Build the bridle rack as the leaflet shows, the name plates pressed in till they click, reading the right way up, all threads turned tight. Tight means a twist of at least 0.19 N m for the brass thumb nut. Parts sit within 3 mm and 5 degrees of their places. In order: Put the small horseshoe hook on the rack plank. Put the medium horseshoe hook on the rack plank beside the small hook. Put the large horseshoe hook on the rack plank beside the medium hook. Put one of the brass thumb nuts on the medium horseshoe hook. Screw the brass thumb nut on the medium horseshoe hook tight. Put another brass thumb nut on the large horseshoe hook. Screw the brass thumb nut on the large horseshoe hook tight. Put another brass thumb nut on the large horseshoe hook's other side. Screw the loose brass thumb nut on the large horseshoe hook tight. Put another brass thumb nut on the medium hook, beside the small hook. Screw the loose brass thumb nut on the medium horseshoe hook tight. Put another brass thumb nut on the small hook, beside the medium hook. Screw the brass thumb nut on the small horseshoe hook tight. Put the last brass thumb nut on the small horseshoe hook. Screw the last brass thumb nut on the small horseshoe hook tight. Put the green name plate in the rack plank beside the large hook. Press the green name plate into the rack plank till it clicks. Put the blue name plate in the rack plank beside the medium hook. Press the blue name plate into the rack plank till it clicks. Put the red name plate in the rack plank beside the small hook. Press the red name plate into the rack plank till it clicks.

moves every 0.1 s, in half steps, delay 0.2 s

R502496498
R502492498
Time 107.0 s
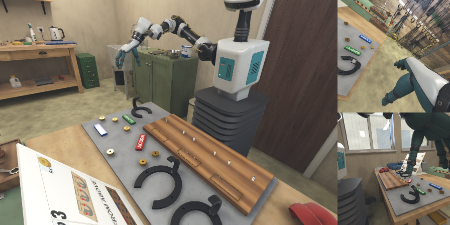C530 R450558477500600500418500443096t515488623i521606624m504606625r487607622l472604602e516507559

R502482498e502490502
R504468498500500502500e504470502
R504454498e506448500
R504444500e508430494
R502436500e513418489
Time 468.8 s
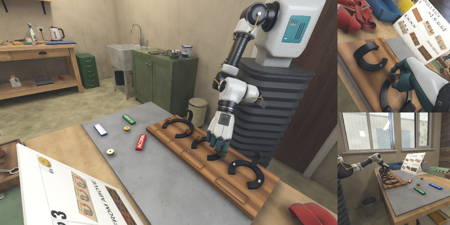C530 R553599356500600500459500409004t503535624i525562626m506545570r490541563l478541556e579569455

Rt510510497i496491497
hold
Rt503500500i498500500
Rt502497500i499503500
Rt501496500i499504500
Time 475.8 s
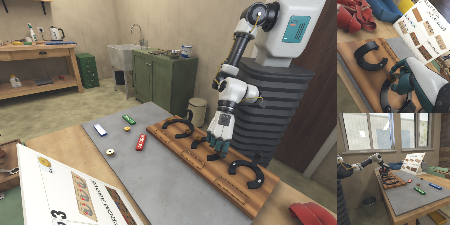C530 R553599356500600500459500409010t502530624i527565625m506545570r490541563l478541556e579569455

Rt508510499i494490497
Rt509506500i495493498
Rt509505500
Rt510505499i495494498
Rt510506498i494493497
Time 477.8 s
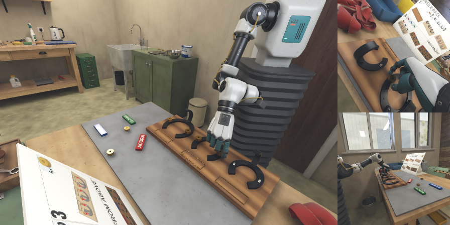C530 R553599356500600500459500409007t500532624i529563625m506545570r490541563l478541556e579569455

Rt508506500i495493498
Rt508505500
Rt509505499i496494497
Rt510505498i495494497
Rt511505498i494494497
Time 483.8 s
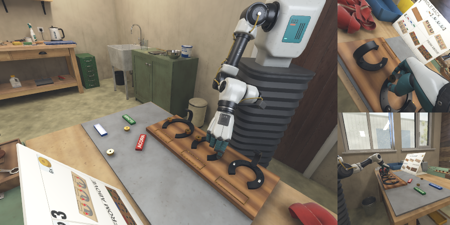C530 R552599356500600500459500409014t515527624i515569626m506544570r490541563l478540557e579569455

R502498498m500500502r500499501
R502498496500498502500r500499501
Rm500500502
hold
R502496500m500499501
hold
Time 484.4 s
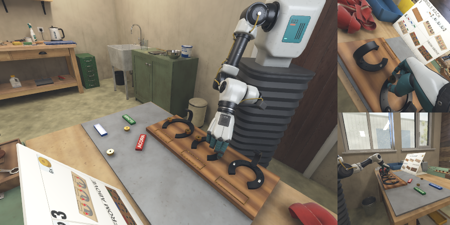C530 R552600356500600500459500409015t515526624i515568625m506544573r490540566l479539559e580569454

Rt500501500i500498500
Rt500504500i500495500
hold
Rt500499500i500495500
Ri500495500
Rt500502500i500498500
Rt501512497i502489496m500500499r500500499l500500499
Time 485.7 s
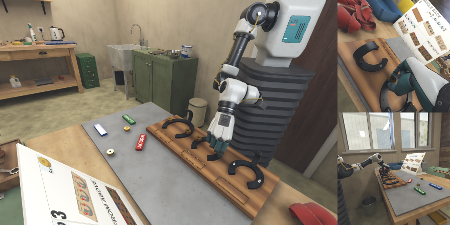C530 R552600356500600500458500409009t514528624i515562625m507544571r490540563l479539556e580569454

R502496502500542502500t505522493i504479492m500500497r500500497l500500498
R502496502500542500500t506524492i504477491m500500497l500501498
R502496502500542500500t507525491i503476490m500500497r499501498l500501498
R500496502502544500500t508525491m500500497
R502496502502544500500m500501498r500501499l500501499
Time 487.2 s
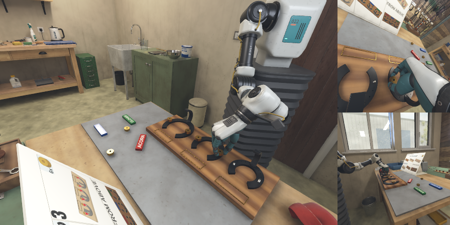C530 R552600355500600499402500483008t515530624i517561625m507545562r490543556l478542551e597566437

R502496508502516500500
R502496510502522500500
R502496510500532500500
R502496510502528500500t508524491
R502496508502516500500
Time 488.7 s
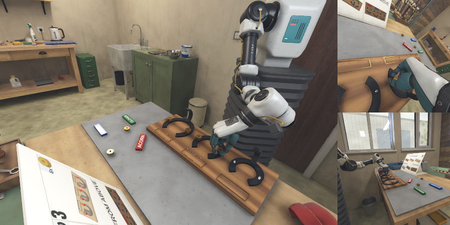C530 R552599355499600499400499509000t520541624i516562626m506544574r490540566l479539560e598563431

R502480504t493471498
R504470502t495482497
R502468502t500499500
R502476500t501506501
R502484500t502508502
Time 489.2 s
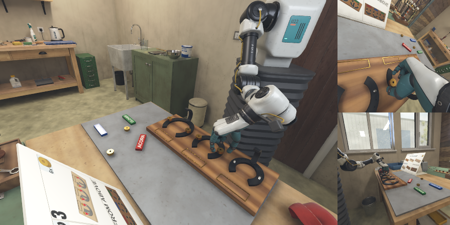C530 R552596356499600500400499509027t513515623i515571626m506543574r490540566l479539560e598563431

hold
R502494502
hold
hold
hold
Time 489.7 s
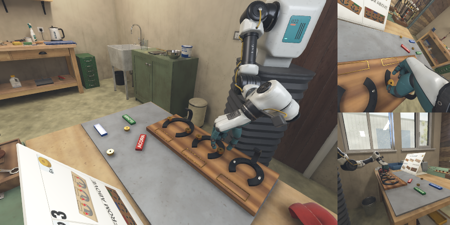C530 R552593356500600500400500508020t515522625i515571626m506543574r490540566l479539560e598563430

R502496502500488502500t500501500i500499500
R502498504500476502500
R504498506500456500500
R504498508500440500500
R504498506500428500500
R504498508500426500500
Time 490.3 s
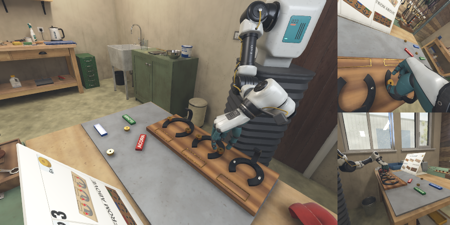C530 R553593356499600500401499489019t515523625i515570626m506543574r490540566l479539560e597565434

R504498506500426500500
R504498506500426500500
R504498506500426500500
R504498506500426500500
R504504506500432498500
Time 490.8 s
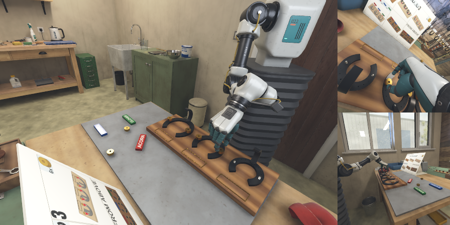C530 R553594357499600500424499435019t515523625i515570626m506543574r490540566l479539560e591570447

R504510506500442498500
R502518504500466500500
R502524502500484500500
R504520500
R504514500
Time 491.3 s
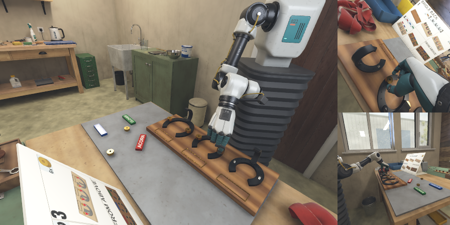C530 R553597359499600500460500408019t515523625i515570626m506543574r490540566l479539560e579569456

R502504500
hold
R500498502
hold
hold
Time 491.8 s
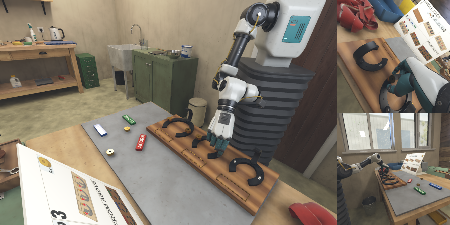C530 R553599358500600500461500408019t515523625i515570626m506543574r490540566l479539560e579570457

hold
Rt500506500i500494500
hold
Rt500506500i500494500
Rt500506500i500494500
Rt500500499i501494500
Rt500506498i501493498
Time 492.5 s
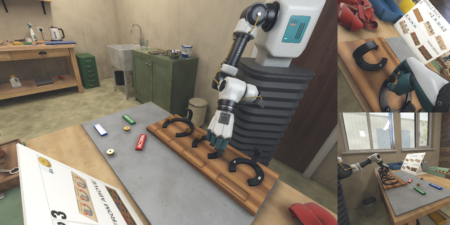C530 R553599359500600500461500408012t515527625i515565626m506543574r490540566l479539560e579570457

Rt501517495i502484494m500500497r500501498l500500498
Rt502526491i504476490r500500497l501500497
R504496500498508500500t503527490i505475489m500500497r500500497
R502496500498524500500t503528490m500500497r500500497l501501497
R502496500498538500500t503524492i504478491m500500497r500500497
R502496500500542500500t503526491i504476490m500500497r500500497l500500498
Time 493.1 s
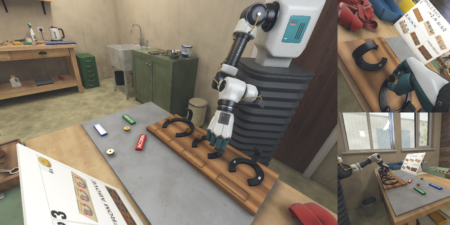C530 R553600359500600500460500408008t515529624i515562625m506544571r490540563l479539557e579570457

R502496500500542500500t504527490m500500497r500500497l500500498
R502496500500542500500m500500497l500500498
R500496502500542500500t507527490m500500497r500501497l500501498
R502496502500542500500
R502496502500542500500t510527490i504476490m500501497l500501498
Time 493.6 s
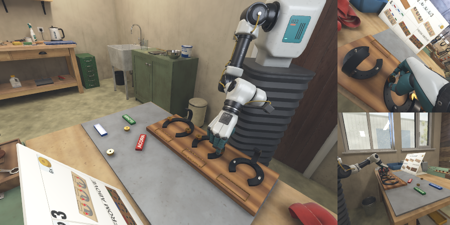C530 R553600358500600499433500426008t511530624i516561625m506544567r490540559l479540554e587571453

R502496502502542502500
R502496502502536502500t512526490r500501499l500501499
R502496502502528500500
R504494500500520500500t514527490r499501499
R504494496498514500500
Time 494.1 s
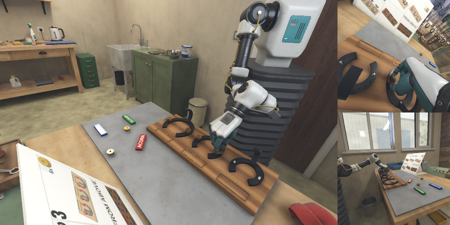C530 R553600359499600500412500452007t508530624i515561625m506545563r490541557l478541551e594570447

R504494494498512500500
R504494492498512500500
R506494492498520500500
R506494492498528500500
R504494492500538498500t513525491i504478491r500501500
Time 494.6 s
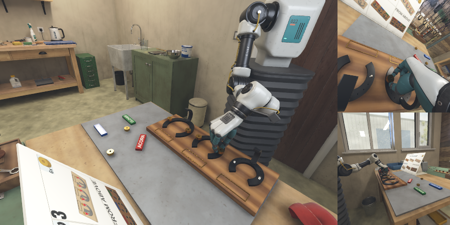C530 R552600360499600500407500464005t512532623i516560625m506545563r490542556l478542551e595569445

R504494492500540498500
R504494492498542500500i502477490
R504496492498542500500i497475488
R504494494498534500500t514524490i499476488
Ri503484493
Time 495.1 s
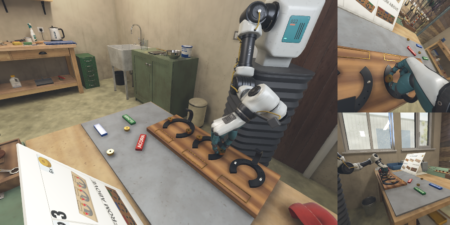C530 R553600360500600500400500492004t512533623i522559625m506545563r490543556l478542551e598567438

R502498500500500500500
hold
hold
hold
hold
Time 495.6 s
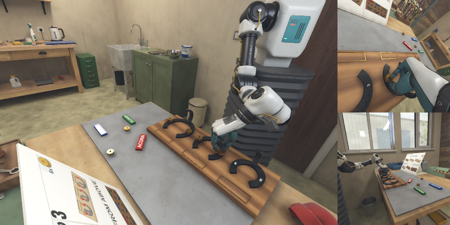C530 R553600360501600502400501504000t513535623i516555623m506545563r490543556l479542552e598566435

R500494498t513520491i503486494
R500488498t506510497i501493498
R502482498t500499500i500501500
R502470498t500498500i499502500
R502460500t501497500i500504500
R502456500t502490500i499511500m500499503r500499502l500499501
R504466504t504490501i499513501m500500504r500500504l500498505
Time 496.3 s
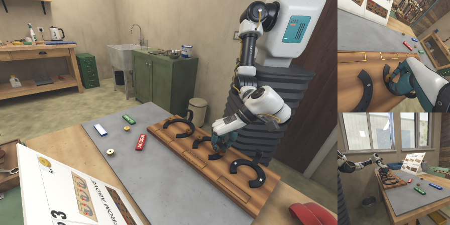C530 R553600360501600501400501504003t512533623i516557624m506545563r490543557l479542552e598566435

Rt502492501i499510501m500497506r500499504l500499503
Rt501497501m500499507r500497504l501498503
Rm500500506r500498504l501498503
Rm500501505r500498503l501499504
Rm500500502r500500502
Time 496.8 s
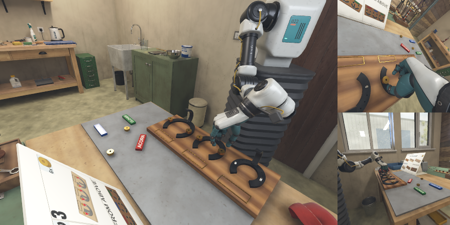C530 R553594360500600501400500505020t515521624i515571625m506542569r490541561l478540555e598565434

R502496502500494500500t500504499i500499500m500500501r500501502
R504496502500484500500t501511498i501492499m500501499r500501500l500501499
R502496500500466500500t500505500i500497500m500501501r500500501l500500501
R502496498500448500500t501512498i501489498m500500498r500500499l500500498
R502496496500436500500t500494501i499504501m500500501r500500501l500500501
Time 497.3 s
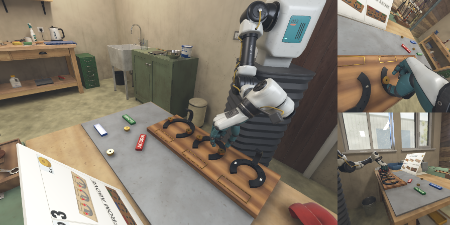C530 R553594360500600501400500500015t515526624i515569625m506543573r490540565l479539559e598565435

R504496496498430500500r500500501
R504496496498428500500
R502496496498426500500
R502496494500428500500
R502498496500428500500
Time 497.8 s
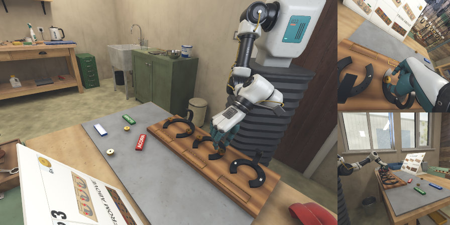C530 R553594359500600501412500453017t515524624i515569625m506544574r490540566l479539559e594569445

R504500496500432500500
R504506496498438500500
R504514498498456498500
R502522500
R502522500500494500500
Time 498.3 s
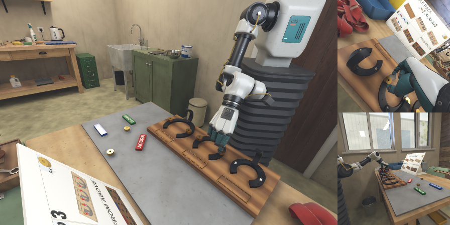C530 R553595357499600501451500413018t515523624i515570625m506544574r490540566l479539560e582570453

R502516500
R502508500
R502502502500500500500
hold
hold
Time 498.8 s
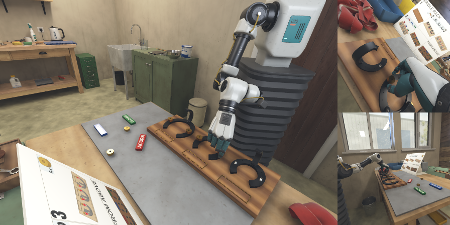C530 R553599357500600500460500408018t515523624i515570625m506544574r490540566l479539560e580570455

hold
Rt500505500i500495500
hold
Rt500505500i500495500
Rt499501500i500494500
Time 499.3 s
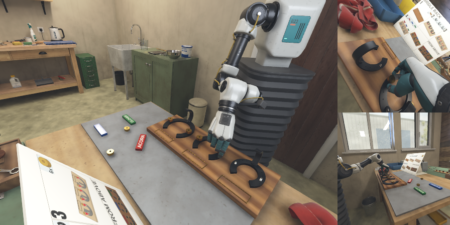C530 R553599357500600500460500408015t515525624i515568626m506544574r490540566l479539560e580570455

Rt499499500i500495500
Rt500501500i500498500
Rt501510498i502491497m500500499r500500499l500500499
Rt502517496i503486495m500500497r500500497l501500497
R502496500500502500500t501513496i502489496
R502496500500514500500t501514496i501488496m500500497r500500497
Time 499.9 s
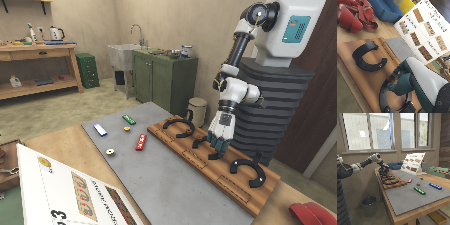C530 R553599357500600500460500408010t515527624i516562626m506544573r490540565l478539559e580570455

R504496500498530500500i501487496m500500497r500500497l501500498
R504496500498540500500t501514496m500500497l500500498
R502496500500542500500t502515496i502487496m500500497r500500497l500500498
R502496500500542500500t503512497i502488497m500500497r500500497l500500498
R502496502500542502500t505512497i502489497m500500497l500501498
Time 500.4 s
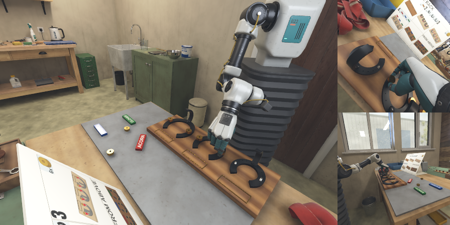C530 R554600357500600499444500417009t513529624i515562625m507544569r490540561l479540555e584570454

R502496502500542502500t506516496i502487496m500500497r500501498l500501498
R502496502502542500500t507518495i502484494m500500497l500501498
R502496502502542500500t507520494i502482493m500501498r500501499
R502496500500542500500t508523493i503479492m500501498r499501499l500501499
R502496502500542502500t510525491i504477490l500501499
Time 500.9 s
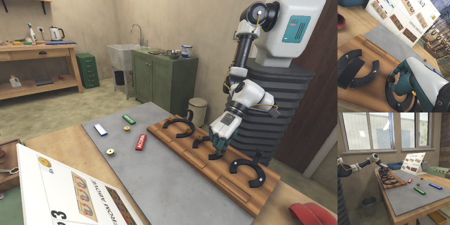C530 R553599357500600500419500441008t511529624i516561625m507544564r490541558l478541552e592570449

R502496502500542500500t512527490i504477490r500501499
R504496502500532500500i501477490r500501499
R504496498500522500500t513526491i497476489
R504496496500516500500t514525491i494476488r500502499
R504496496500514500500
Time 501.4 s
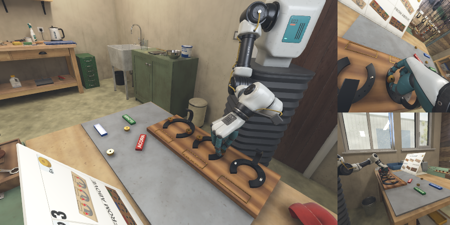C530 R553600358500600500406500467005t510531623i527558625m507545562r490542556l478542551e596569442

R502496500500514500500t518526490i500476489
R502496504500514500500t519527490i503478491
R502496504500496500500
R502496502
R502496502
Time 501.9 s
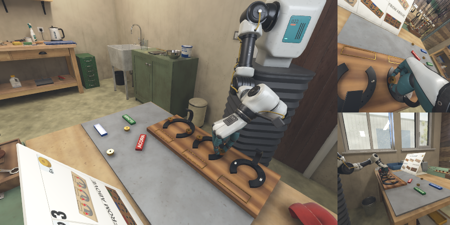C530 R553600357500600499402500478009t509529624i515560625m507545562r490543556l478542551e597568440

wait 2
Rt509515496i501489496
Rt499500500i499500500
Rt500498500i499502500
Rt501496500i500504500
Rt503491500i500510500m500500502r500499502l500499501
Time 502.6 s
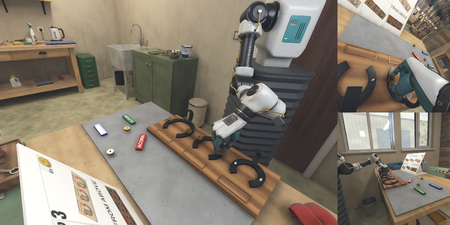C530 R553599357500600500404500473011t510528624i515562625m507545562r490543556l478542551e597568440

Rt504492500i500510500m500497504r500496504l501497503
Rt503496500i500507500m500499508r500499505l501498505
Rt502500500i500502500m500498508r500499503
Rt501502500m499500506r499501504l500500502
Rm499501504r499500503l500500502
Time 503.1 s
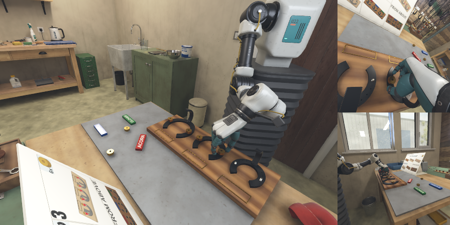C530 R553599357500600500403500474024t514519624i515573625m507543567r490541559l479539554e597568440

R502484502t501501500r500501503
R502462502r500500502l500500502
R482444509500502500500r500500502
R449438524500506500500l500500502
R410450542500510500500r500499501
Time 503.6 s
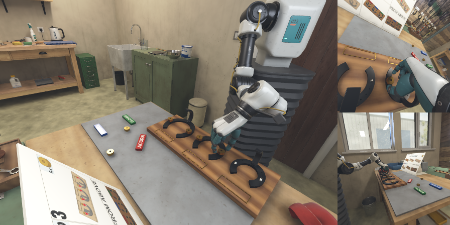C530 R553596357500600500403500474022t515521624i515573626m506544574r490542564l478539558e597568440

R383470552500512500500l501500501
R369486560500512500500r500499501
R365494561500514500500
R369494560500514500500
R369494560500514502500
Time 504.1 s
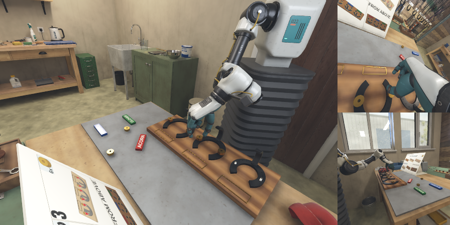C530 R529588367500600500402500482022t515521624i515573626m506544574r490540566l479539559e577565445

R369494558500512502500
R367494560500514502500
R367494560500514500500
R367494560500514500500
R367496560500514500500
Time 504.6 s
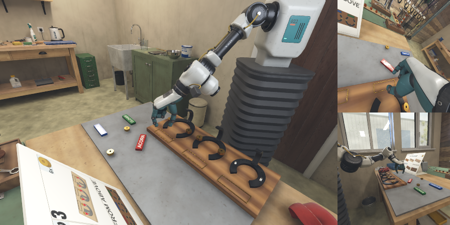C530 R498588381500600500400500493022t515521624i515573626m506544574r490540566l479539559e550554458

R371500558500514500500
R385508552500512502500
R406516541500510502500
R435524529
R467526516
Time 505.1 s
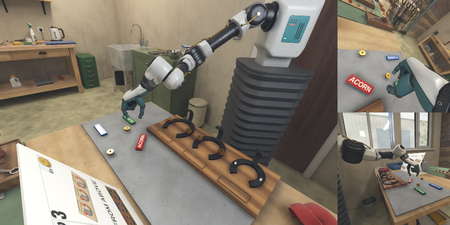C530 R467589394501600500400501504022t515521624i515573626m506544574r490540566l479539559e537540463

R490524506
R502516502
R504508500
hold
R504498500500502500500
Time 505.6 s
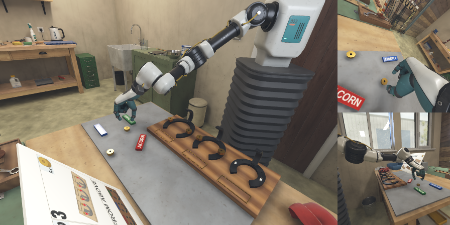C530 R460595397500600500400500505022t515521624i515573626m506544574r490540566l479539559e538541459

hold
hold
R502508498
R502522496500498502500
R502540494
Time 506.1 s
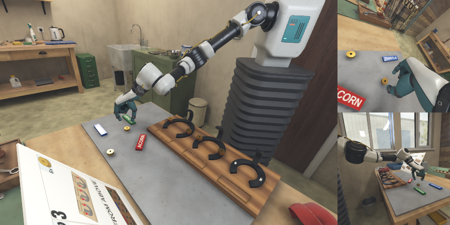C530 R460595397500600500400500506022t515521624i515573626m506544574r490540566l479539559e538541458

R502544496
R502538498
R504526500
R504514502
R504504502
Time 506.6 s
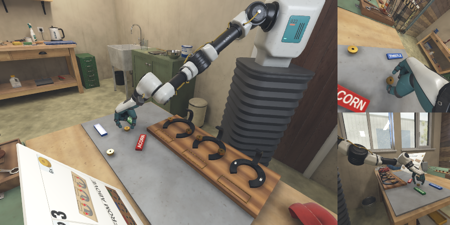C530 R460604396500600500400500505022t515521624i515573626m506544574r490540566l479539559e542544453

R502498502500500500500
hold
hold
hold
hold
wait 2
